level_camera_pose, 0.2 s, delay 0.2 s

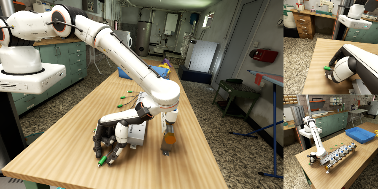R -79 399 338, -18 91 -37, -89 0 46, 12, tips 22 43 177, 22 90 178, 9 62 106, -14 57 94, -30 55 84. Base. Camera 421, 5 42 91, 99 -12 0
R480600334482591463411500546012t500500500i500500500m500500500r500500500l500500500 B500500500

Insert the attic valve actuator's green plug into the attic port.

R480600334482591464411500546001t499508500i500491500r500499500
